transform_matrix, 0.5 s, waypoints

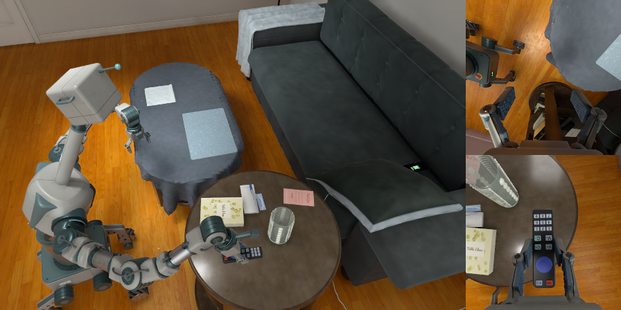R 696 -544 469, 42 -10 -90, -24 -97 0, 38. L 468 237 314, -1 0 -100, 94 33 -1, 96. Base. Camera 477 -958 1521, 26 60 -75, 92 -38 1
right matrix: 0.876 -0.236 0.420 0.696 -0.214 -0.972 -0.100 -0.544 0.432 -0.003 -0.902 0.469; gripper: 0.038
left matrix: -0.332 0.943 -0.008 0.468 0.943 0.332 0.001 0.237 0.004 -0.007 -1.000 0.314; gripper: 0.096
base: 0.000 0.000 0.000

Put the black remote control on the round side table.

right matrix: 0.876 -0.237 0.420 0.696 -0.215 -0.972 -0.098 -0.541 0.431 -0.004 -0.902 0.471; gripper: 0.033
left matrix: -0.332 0.943 -0.008 0.468 0.943 0.332 0.000 0.240 0.002 -0.007 -1.000 0.314
base: 0.019 -0.018 -0.001
